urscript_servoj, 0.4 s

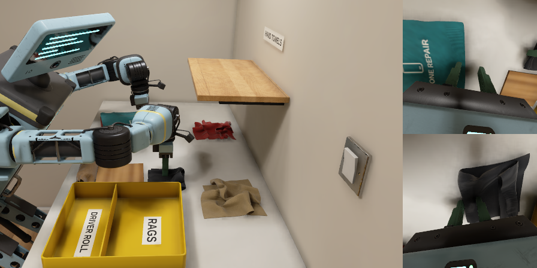R joints 129 13 -95 81 94 -89 -113, 559 -35 15, 0 -4 -100, 1 -100 4, 29. L joints 132 45 -79 117 92 -99 72, 485 191 112, 17 1 -99, 0 -100 -1, 39. Torso joints 279. Base. Camera 536 -1184 661, 11 91 -40, 99 -10 5
servoj([2.2543, 0.2285, -1.6507, 1.4129, 1.6385, -1.5599, -1.9682]) # right
rq_move(188) # right
servoj([2.3008, 0.7925, -1.3830, 2.0448, 1.6089, -1.7290, 1.2537]) # left
rq_move(164) # left
set_torso([0.279])
set_base([0.000, 0.000, 0.0000])

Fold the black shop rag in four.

servoj([2.2510, 0.2360, -1.6511, 1.4183, 1.6374, -1.5570, -1.9693]) # right
rq_move(216) # right
servoj([2.3009, 0.7923, -1.3830, 2.0438, 1.6089, -1.7290, 1.2529]) # left
set_base([0.000, 0.000, 0.0001])
